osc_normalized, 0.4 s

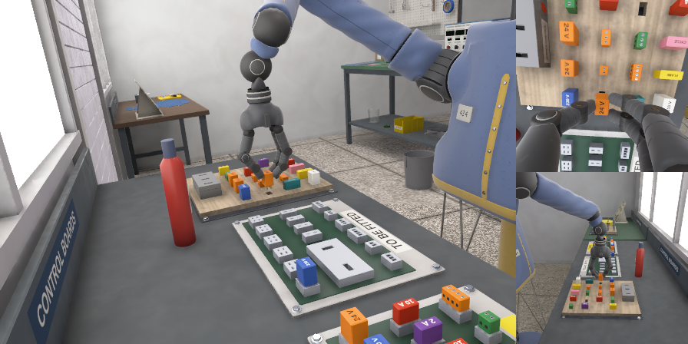R 693 -126 1021, 0 0 -100, -100 -6 0, 17, tips 0 -20 176, 15 19 178, -15 19 178. Base. Camera 932 838 1330, -21 -93 -30, -96 25 -11

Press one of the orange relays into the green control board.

[0.095, 0.195, 0.148, -0.001, 0.011, 0.000, 0.97, 0.000, 0.000, 0.000, 0.000, 0.000, 0.000, 0.000, 0.000, 0.000, 0.000, 0.000, 0.000]
